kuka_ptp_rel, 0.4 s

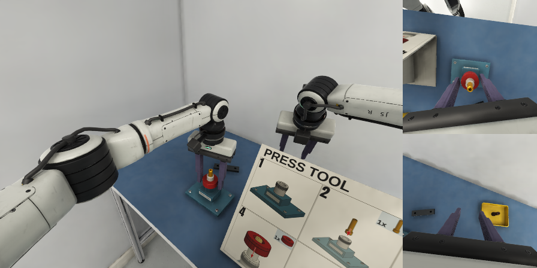R joints 103 29 -110 72 -98 70 66, 669 -242 1010, 40 -15 -90, -35 -94 0, 55. L joints 83 -2 -82 41 79 -90 23, 591 19 932, 0 0 -100, 34 94 0, 60. Torso joints 402. Base. Camera 159 8 1392, 84 8 -54, 9 -100 0

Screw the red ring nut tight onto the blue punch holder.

L: PTP_REL {A1 -1.29, A2 -0.49, A3 3.72, A4 -0.33, A5 -3.86, A6 -1.46, A7 46.19}
